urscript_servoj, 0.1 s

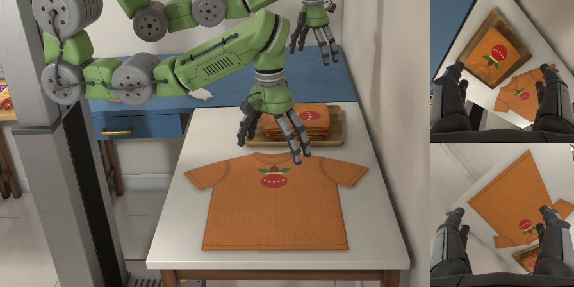R joints 11 -12 90 38 113 157 -43, 503 -275 1011, 0 0 -100, -82 57 0, 126, tips 18 -74 147, 18 74 147, -18 74 147, -18 -74 147. L joints 5 25 61 26 120 148 -115, 618 245 1031, 0 0 -100, 65 -76 0, 126, tips 18 74 147, 18 -74 147, -18 -74 147, -18 74 147. Torso joints 739. Base. Camera 532 -1261 1562, -14 87 -48, 99 10 -9
servoj([0.1864, -0.2109, 1.5758, 0.6632, 1.9674, 2.7354, -0.7584]) # right
rq_move(0) # right
set_thumb([0.018, -0.074, 0.147]) # right
set_index([0.018, 0.074, 0.147]) # right
set_middle([-0.018, 0.074, 0.147]) # right
set_ring([-0.018, -0.074, 0.147]) # right
servoj([0.0867, 0.4439, 1.0671, 0.4571, 2.0892, 2.5826, -2.0033]) # left
rq_move(0) # left
set_thumb([0.018, 0.074, 0.147]) # left
set_index([0.018, -0.074, 0.147]) # left
set_middle([-0.018, -0.074, 0.147]) # left
set_ring([-0.018, 0.074, 0.147]) # left
set_torso([0.739])
set_base([0.000, 0.000, 0.0000])

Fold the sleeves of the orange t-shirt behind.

servoj([0.1859, -0.2068, 1.5736, 0.6603, 1.9684, 2.7342, -0.7610]) # right
set_thumb([0.018, -0.071, 0.147]) # right
set_index([0.018, 0.071, 0.147]) # right
set_middle([-0.018, 0.071, 0.147]) # right
set_ring([-0.018, -0.071, 0.147]) # right
servoj([0.0843, 0.4424, 1.0689, 0.4575, 2.0868, 2.5853, -1.9987]) # left
set_thumb([0.018, 0.071, 0.147]) # left
set_index([0.018, -0.071, 0.147]) # left
set_middle([-0.018, -0.071, 0.147]) # left
set_ring([-0.018, 0.071, 0.147]) # left
set_base([0.000, 0.000, 0.0001])
